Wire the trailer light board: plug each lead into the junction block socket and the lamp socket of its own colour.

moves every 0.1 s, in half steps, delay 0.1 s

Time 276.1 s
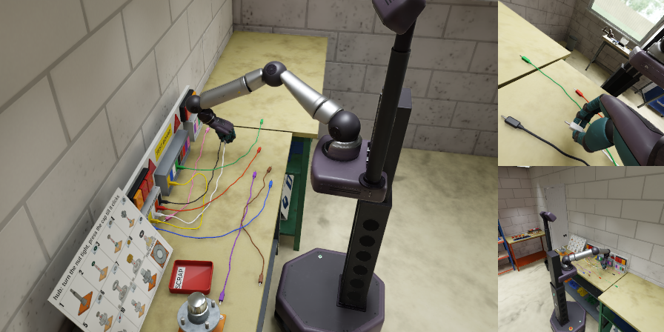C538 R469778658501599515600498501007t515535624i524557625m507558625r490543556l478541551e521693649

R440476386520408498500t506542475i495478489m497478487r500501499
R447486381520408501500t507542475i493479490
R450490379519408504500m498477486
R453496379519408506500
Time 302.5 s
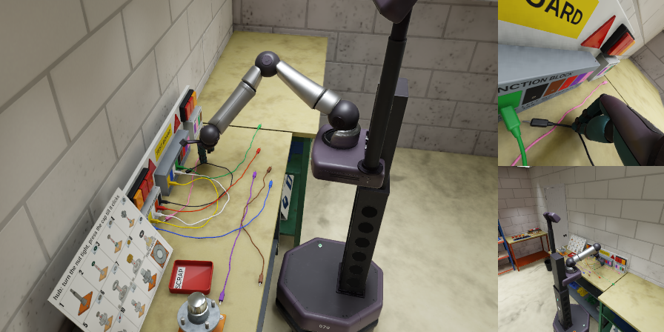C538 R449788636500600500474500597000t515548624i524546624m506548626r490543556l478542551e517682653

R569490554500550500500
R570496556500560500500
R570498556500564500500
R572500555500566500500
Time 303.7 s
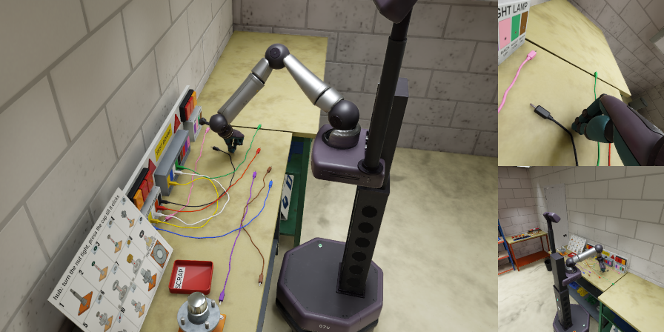C538 R477792658500600500549501587000t515548624i524547624m506546625r490543556l478542551e525682663

Rt500495500i500504501m500504500r500499503l501499502
Rr500498505l501498505
Rt500496500r500498507l501498506
Rt503521490i496489495m499490494r499500501l500500501
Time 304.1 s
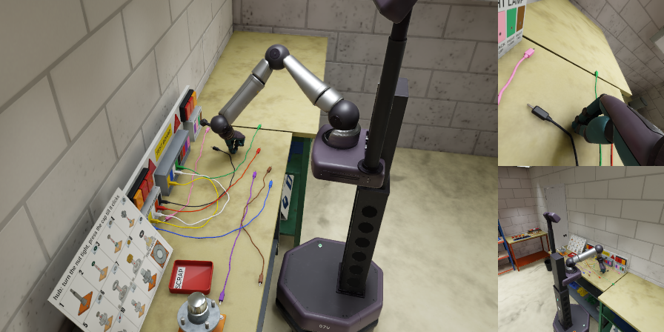C538 R478793659500600500549500587000t515545624i524550626m506550625r490541560l479540554e525683664

Rt503527487i495486494m499487493r500500497l500501498
Rt503520490i497489495m500492495r500500497
Rt502508496i500493497m501497498r500501497l500501498
Rt501499499i503497499m500501501r500501497l500501498
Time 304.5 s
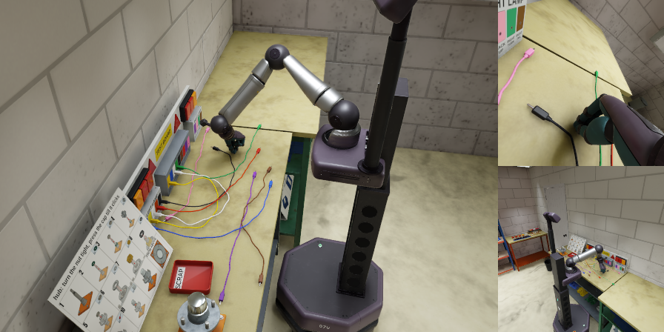C538 R478793659500600500549500587000t514548623i521552626m505548624r490541559l478541554e525683664

Rt499497500i500499500m499502501r500500498
R503498501t499494500i501502500m499505501r500499501l501499500
Rt499487501i501509501m500512502l501498504
Rt499482501i502513501m499517502r500499506l501498506
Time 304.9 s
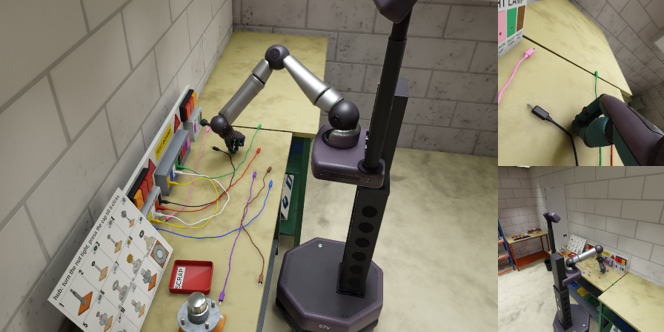C538 R478793659500600500549500587000t515545622i525552626m504550625r490541557l478541552e525683664

Rt500486501i500513500m501513500l500499505
Ri499507499l500500504
R502496499i498503499m501502499r500500502l500500502
R502490499i499500500m501500500r500500502
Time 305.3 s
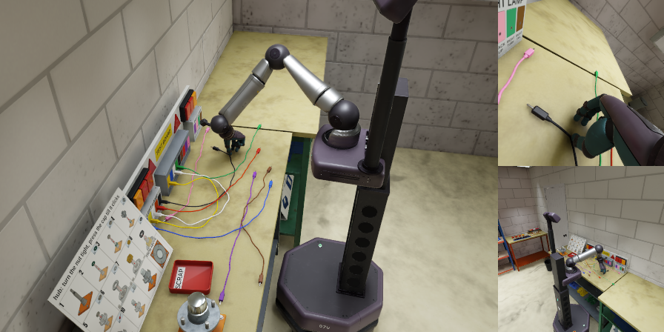C538 R478793659500600500549500587024t515528623i525566626m505567626r490540563l479539559e525683664

R502480499r500500502
R503466501t500501501m501499500r500500502e511484502
R503452501i499499500e519474504
R503446501
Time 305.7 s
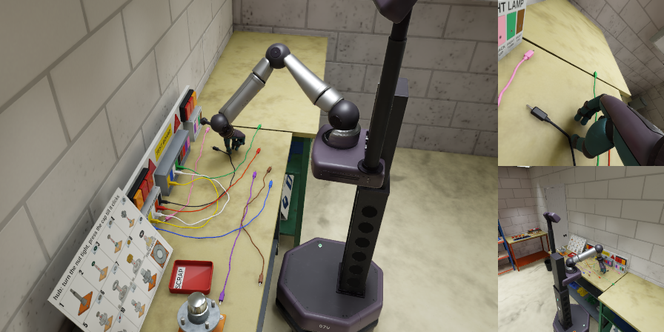C538 R478790659500600500549500587024t515527624i524566626m506566626r490540566l479539559e527680664

R502448499
R502462499
hold
hold
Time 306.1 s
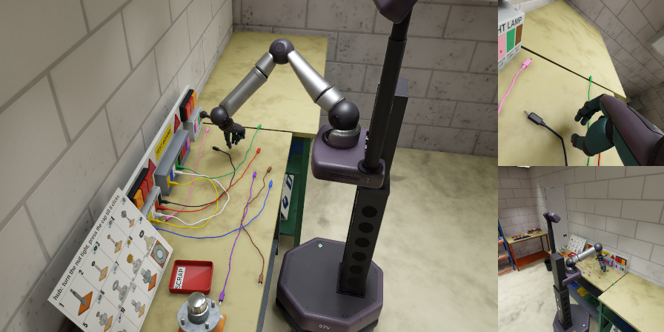C538 R478783658500600500549501587022t515528625i523565626m506566625r490540566l479539559e529676664

hold
hold
R495486503
R485472506501500502500
R461458514505504507500
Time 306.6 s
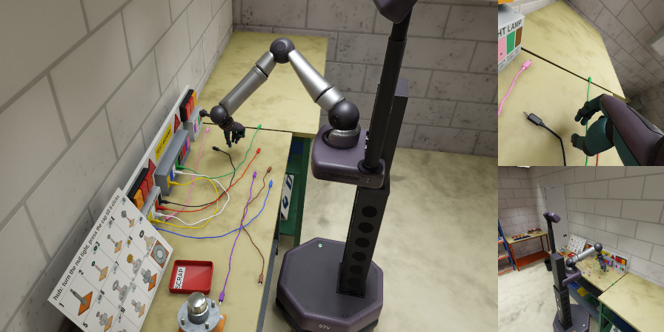C538 R478781659500600500549500587022t515528625i523565626m506566625r490540566l479539559e529675664

R440460519508506512500
R433490522509506513500
R442524521509506513500
R461542514
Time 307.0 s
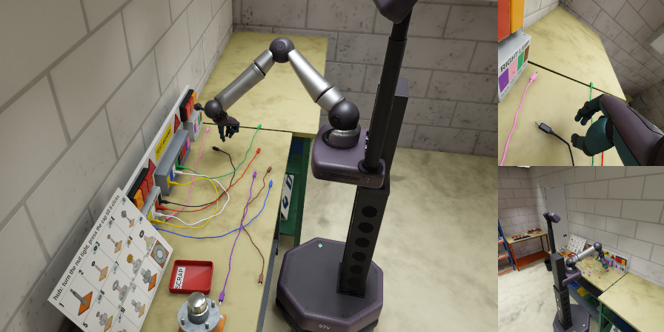C538 R468776662494600503552500586022t515528625i523565626m506566625r490540566l479539559e526677661

R477538509505502507500
R491522504
hold
hold
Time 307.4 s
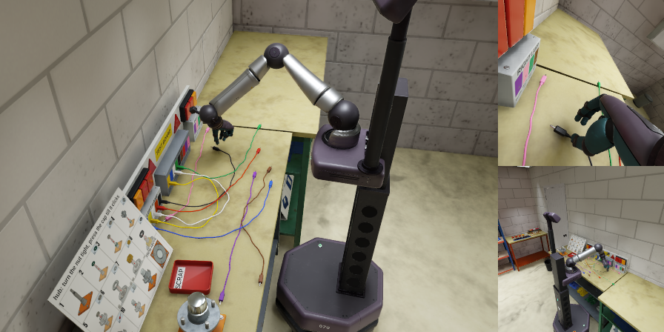C538 R464782664491599506553500585022t515528625i523565626m506566625r490540566l479539559e524680661

hold
hold
R496506501
R492514503500502500500
R483528507
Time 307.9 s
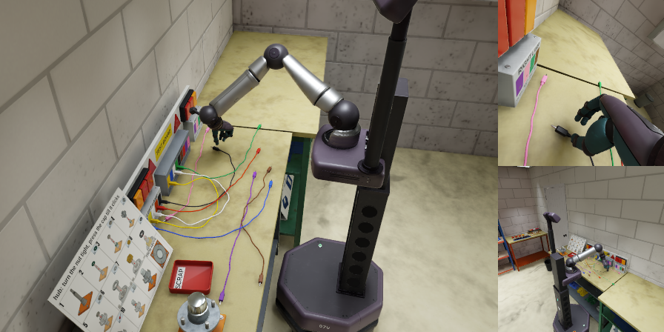C538 R463783664491599506553500585022t515528625i523565626m506566625r490540566l479539559e523682661

R477538509
R478544508498502501500
R485542506
R492532503
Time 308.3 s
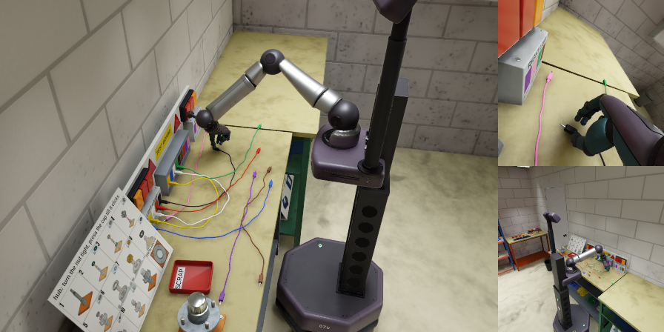C538 R460789665491599506554500584022t515528625i523565626m506566625r490540566l479539559e520686660

R498522501
hold
R503508501t500505500i500493500m500495500
hold
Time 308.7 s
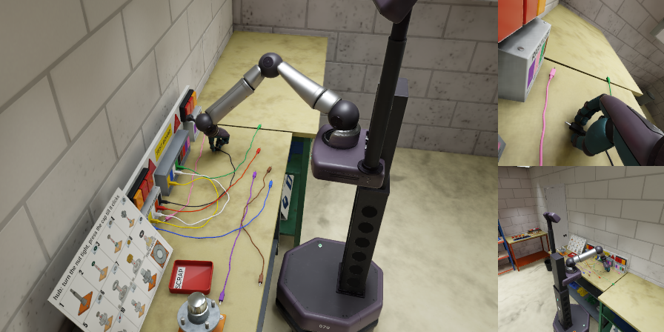C538 R459793665491599506554500584022t515528625i523565626m506566625r490540566l479539559e518690660

R503504501t500505500i500493499m500495500
Rt500505500m500495500
Rt501506498i499495499m500497499
Rt502519492i498490496m499493496r500500498l500500498
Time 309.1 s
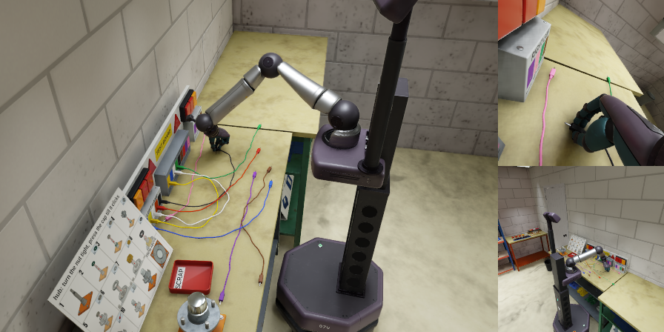C538 R459793665491599506554500584010t515533625i524558626m506559625r490540566l479539559e518690660

Rt503529487i497484494m499488494r500500497l501500497
Rt503525489i498486494m499490495r500500497
R502500499t504526489i497484494m500488495r500500497l501501497
Rm500489495r500500497
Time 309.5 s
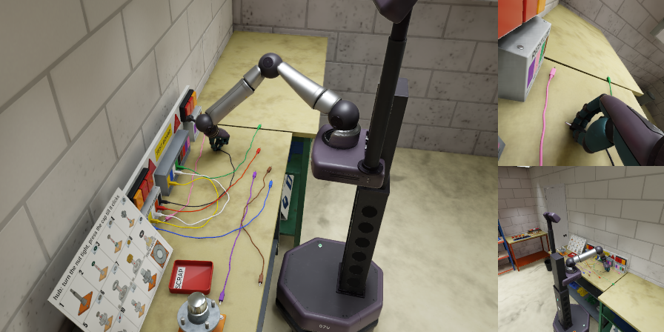C538 R459794665491599506554500584007t515536623i524557625m506559624r490540563l479539556e518690660

Rt503525489i497485494r500500497l500500498
Rt503523490i498486494m499491495r500500497l500500498
Rt503521492i498487495m499491496l500500498
Rt503520492i497489495m499492496r500501498l500501498
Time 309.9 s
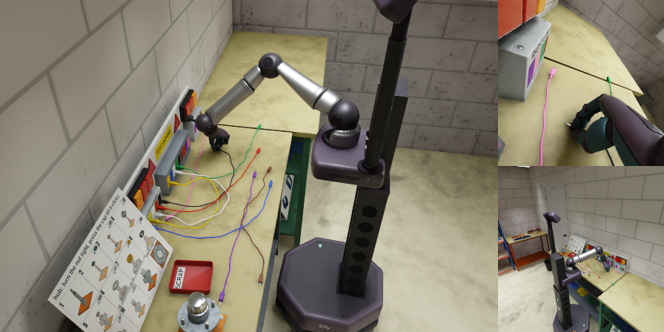C538 R459794665491599506554500584007t515535624i525556625m507559624r491540559l479540553e518690660

Rt503519493m499492497
Rt503518493i497489496m499493497r499501498l500501499
Rt503519493r499501499l500501499
Rt503520493m499492497
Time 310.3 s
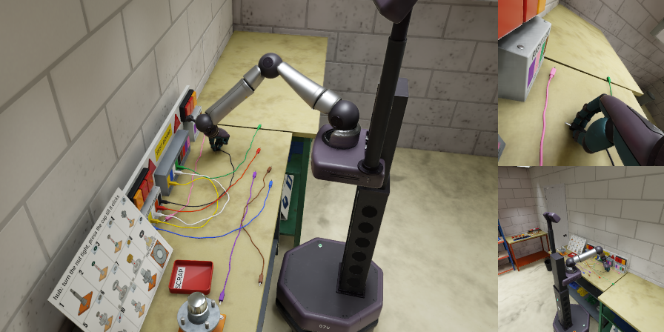C538 R459794665491599506554500584008t515535624i524557626m507559624r490541557l478541551e518690660

Ri498488495r500502499
R503492501
R506478498
R506452491502498503500t503518493i497490496m499493497
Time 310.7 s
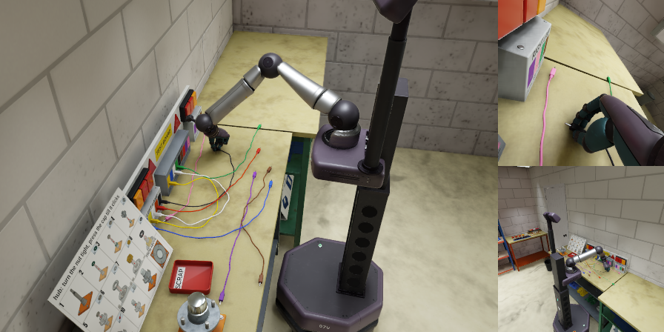C538 R459793665491599505554500584008t515535624i524556625m506559625r490543556l478542551e518690660

R501422477505492507500
R492406457508486512500
R481404433509482516500
R471422408510480518500t503519493i498488496e499452460
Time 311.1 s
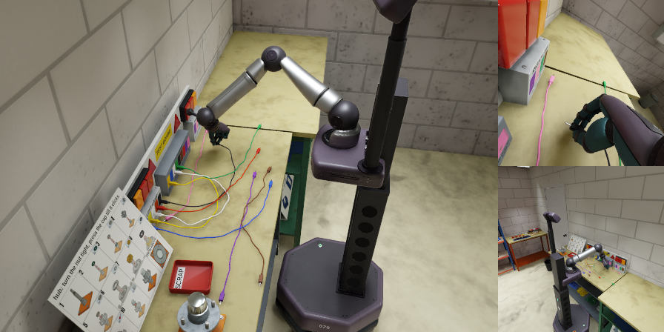C538 R459782661487599508550500587008t515535624i523557625m506559625r490543556l478542551e521682659

R464452391509478520500e483474451
R463480380509478520500e470494446
R462500375510478522500
R461512374508478522500
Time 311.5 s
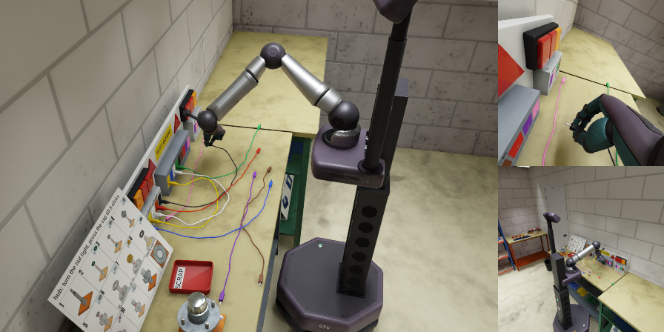C538 R452774644475596511539500592008t515535624i523557626m506559625r490543556l478542551e520676652

R460520375508478522500
R456530397506480520500t503517494
R449540430504484517500
R453542467502490511500
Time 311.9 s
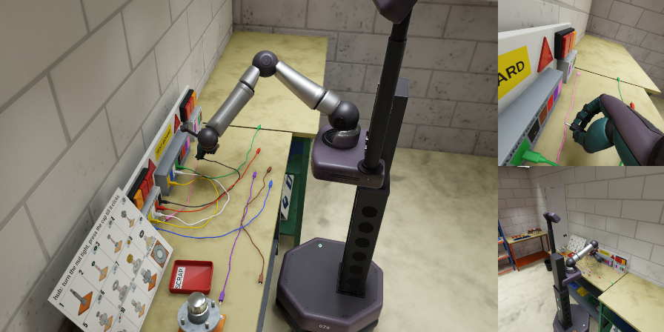C538 R444777625463592511528500596008t515535624i523557626m506559625r490543556l478542551e512679640

R462536490
R476522500
R489512502
hold
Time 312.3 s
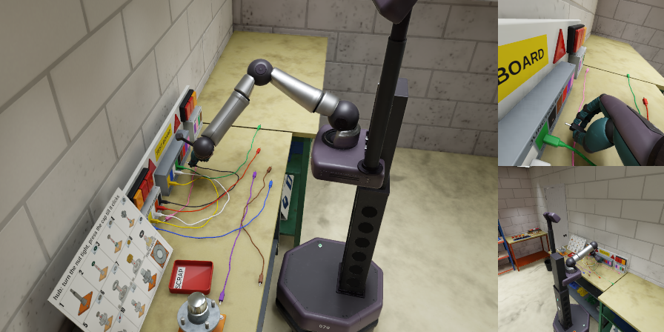C538 R438783622459591511525500597008t515535624i523557626m506559625r490543556l478542551e508685636

hold
Rt503516494i498489495m500494497
hold
hold
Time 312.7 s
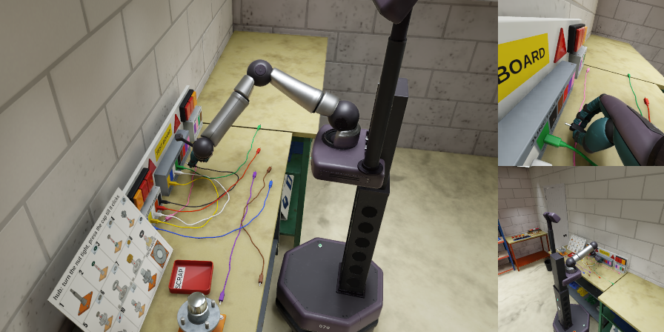C538 R438783622459591511525500597008t515535624i523557625m506559625r490543556l478542551e508686636

Rt503520493i498488496m500493497
Rt503522491i498487495m500492496
Rt503523491m499491496
Rt504522491
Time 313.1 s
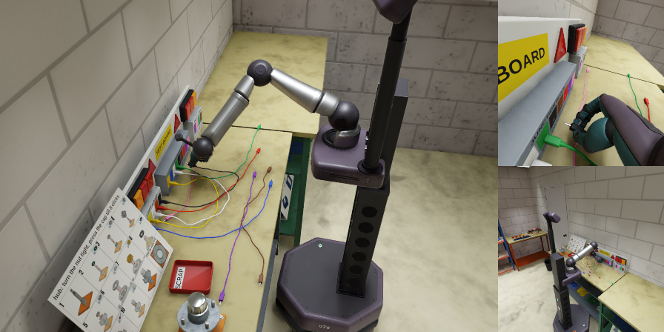C538 R438783622459591511525500597007t514535624i524556626m507559624r490543556l478542551e508686636

Rt504521492m499492497
hold
Rt504520493i497488495
R502498503
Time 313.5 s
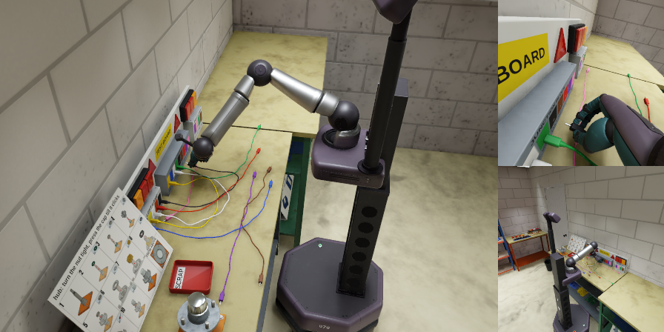C538 R438783622459591511525500597008t514535624i524556626m506559625r490543556l478542551e508686636

Rt503518493i498489495m500493496
Rt503518494m500494497
Rt503517494
Rt504519493m500493497
